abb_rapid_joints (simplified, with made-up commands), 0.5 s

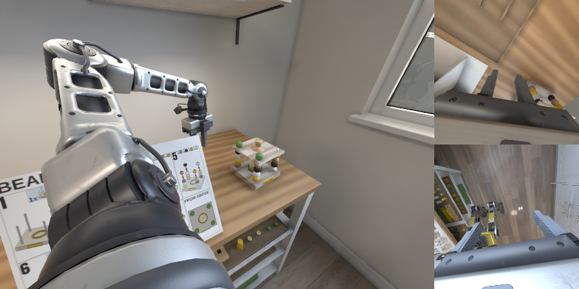R joints 6 138 20 91 -38 109 -163, 305 -352 446, 0 0 -100, 0 -100 0, 110. L joints 27 118 -45 96 -66 73 97, 272 580 158, 1 0 -100, 93 36 1, 38. Torso joints 369. Base. Head 62 30. Camera 83 80 467, 41 77 -50, 88 -47 0
T_ROB_R: MoveAbsJ [6.1,137.8,20.4,91.2,-38.3,108.5,-163.2], v10, fine, tool0;
T_ROB_R: g_MoveTo 110.0;
T_ROB_L: MoveAbsJ [26.5,117.9,-45.2,95.9,-66.1,72.9,97.0], v10, fine, tool0;
T_ROB_L: g_MoveTo 37.6;
Set_torso [368.7];
Set_base [0.0,0.0,0.0];
Set_head [61.9,29.7];

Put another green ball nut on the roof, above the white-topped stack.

T_ROB_L: MoveAbsJ [34.1,131.6,-70.2,100.6,-57.8,61.0,106.7], v300, fine, tool0;
Set_head [61.8,29.7];
